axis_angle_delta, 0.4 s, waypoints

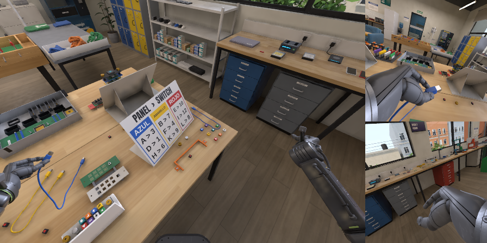R 507 -512 225, 82 -6 -57, -7 -100 0, 12, tips 13 22 104, 13 57 105, 5 36 62, -8 34 56, -18 33 50. L 357 471 292, 77 -35 -53, -41 -91 0, 3, tips 13 -29 105, 13 -50 106, 5 -37 53, -9 -35 47, -18 -35 43. Base. Head 0 48. Camera 130 0 743, 67 0 -74, 0 -100 0

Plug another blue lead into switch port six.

right position: 0.0 0.0 0.0; gripper: 1.2; thumb: 0.0 0.0 0.0; index: 0.0 0.0 0.0; middle: 0.0 0.0 -0.1; little: 0.0 0.0 0.0
left position: 2.3 1.1 3.9; rotation: -0.34 -0.77 -0.54 2.1; gripper: 0.0; thumb: 0.1 -1.2 -0.4; index: 0.2 1.2 -0.4; middle: 0.0 0.0 0.0; ring: 0.0 0.0 0.0; little: 0.0 0.0 0.0
base: 0.0 0.0 0.0
